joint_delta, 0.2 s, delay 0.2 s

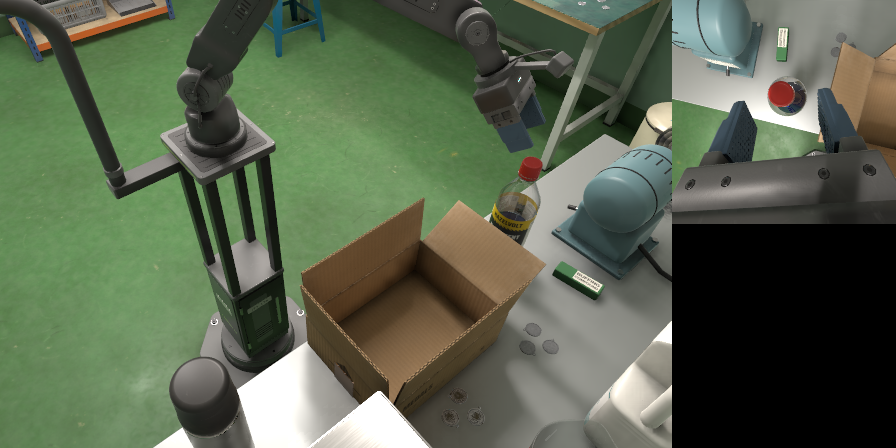R joints -37 29 80 -18 34 -153, 534 299 1107, 59 22 -78, 36 -93 0, 61. Camera 867 -368 1621, -52 43 -74, 63 78 0

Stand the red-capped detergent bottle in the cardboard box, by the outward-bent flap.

R499551493482457519500
